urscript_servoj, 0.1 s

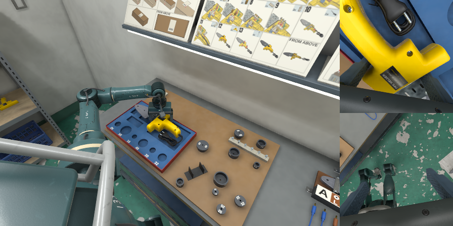R joints -15 136 40 95 -44 100 -148, 382 -292 1159, 0 0 -100, 0 -100 0, 110. L joints 86 97 -86 106 -90 89 -99, 333 510 873, 0 1 -100, -95 32 0, 96. Torso joints 309. Base. Camera 219 -112 1561, 18 68 -71, 96 -29 -4
servoj([-0.2665, 2.3685, 0.6999, 1.6639, -0.7681, 1.7385, -2.5809]) # right
rq_move(0) # right
servoj([1.4923, 1.6863, -1.5055, 1.8573, -1.5721, 1.5583, -1.7204]) # left
rq_move(33) # left
set_torso([0.309])
set_base([0.000, 0.000, 0.0000])

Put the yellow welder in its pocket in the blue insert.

servoj([-0.2656, 2.3664, 0.6992, 1.6653, -0.7690, 1.7383, -2.5812]) # right
servoj([1.4842, 1.6863, -1.5107, 1.8571, -1.5747, 1.5453, -1.7206]) # left
rq_move(58) # left
set_base([0.000, 0.000, -0.0004])
